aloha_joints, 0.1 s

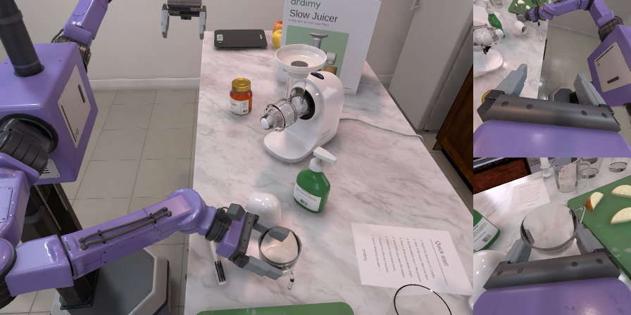R joints 127 83 43 115 7 57 68, 606 -455 1068, 86 -31 -40, -34 -94 0, 83. L joints 152 58 49 101 19 -86 140, 434 141 1298, -11 -85 -52, -99 10 4, 94. Torso joints 783. Camera 474 -838 1698, 9 73 -67, 99 -11 1
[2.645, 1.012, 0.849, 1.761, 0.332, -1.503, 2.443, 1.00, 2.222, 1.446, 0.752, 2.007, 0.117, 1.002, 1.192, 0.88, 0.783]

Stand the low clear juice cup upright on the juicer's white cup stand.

[2.646, 1.014, 0.848, 1.762, 0.331, -1.503, 2.443, 1.00, 2.333, 1.513, 0.805, 2.093, 0.224, 1.126, 0.984, 0.82, 0.783]
